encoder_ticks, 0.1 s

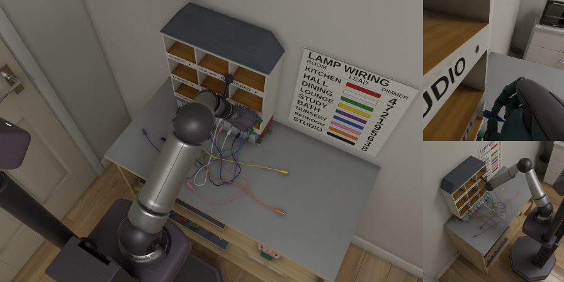R joints 12 44 28 96 95 -57 -15, 641 -39 186, 50 1 -87, 2 -100 0, 0, tips 18 35 106, 19 56 108, 7 46 62, -10 43 56, -22 42 51. Torso joints 734. Base. Camera -88 -370 1327, 43 30 -85, 51 -86 -5
2180,2547,2364,3145,3131,1396,1882,0,18,35,106,19,56,108,7,46,62,-10,43,56,-22,42,51,734,0,0,2048

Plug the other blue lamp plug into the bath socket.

2179,2554,2363,3133,3133,1395,1875,0,19,44,102,20,47,102,7,46,62,-10,43,56,-22,42,50,734,0,0,2048
